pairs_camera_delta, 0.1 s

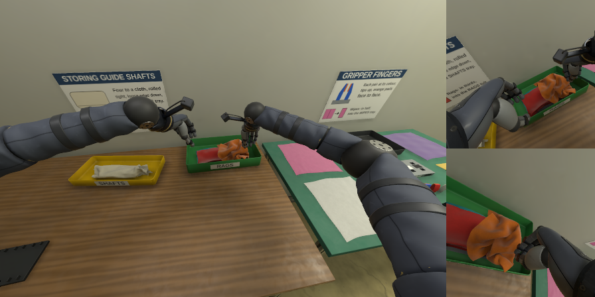R 101 -16 695, 0 83 56, 10 -56 83, 0, tips 15 44 124, 21 52 125, 4 51 125, -13 51 122, -27 53 109. L -113 -36 546, 33 64 69, 6 72 -70, 34, tips 15 -22 124, 21 -71 125, 4 -71 125, -12 -72 122, -28 -74 109. Base. Head -3 38. Camera 1379, 0 -79 -61

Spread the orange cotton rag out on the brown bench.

R: position x=-2 y=+2 z=+13 rotation rx=+2.5 ry=-1.6 rz=-1.2 grip=+1 thumb thumb_x=+1 thumb_y=-1 thumb_z=-1 index index_x=+0 index_y=+0 index_z=-1 middle middle_x=+0 middle_y=+3 middle_z=+0 ring ring_x=+0 ring_y=+4 ring_z=+0 little little_x=+0 little_y=+4 little_z=+0 | L: position x=+0 y=+0 z=+0 grip=-1 thumb thumb_x=+0 thumb_y=+0 thumb_z=+0 index index_x=+0 index_y=+0 index_z=+0 middle middle_x=+0 middle_y=-1 middle_z=+0 ring ring_x=+0 ring_y=-1 ring_z=+0 little little_x=+0 little_y=-1 little_z=+0
